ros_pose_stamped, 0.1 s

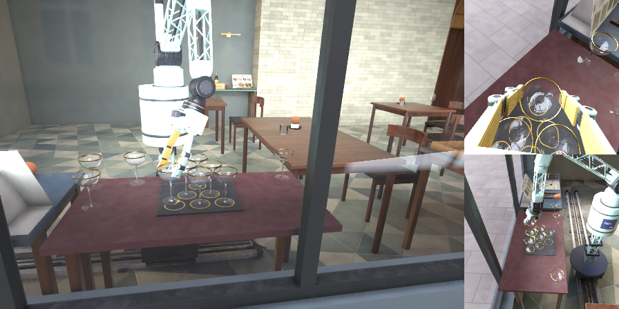R 43 -729 934, -39 -24 -89, -53 85 1, 96. Base. Camera 90 -1791 1340, 17 93 -31, 98 -17 3
pose: {position: {x: 0.0431, y: -0.7290, z: 0.9341}, orientation: {x: 0.269, y: -0.933, z: 0.063, w: 0.230}}
gripper: {position: 0.0956}
base: {forward: 0.0000, left: 0.0000, turn_left: 0.000}

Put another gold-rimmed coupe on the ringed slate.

pose: {position: {x: 0.0447, y: -0.7274, z: 0.9329}, orientation: {x: 0.267, y: -0.935, z: 0.063, w: 0.225}}
gripper: {position: 0.0868}
base: {forward: -0.0002, left: 0.0000, turn_left: 0.000}
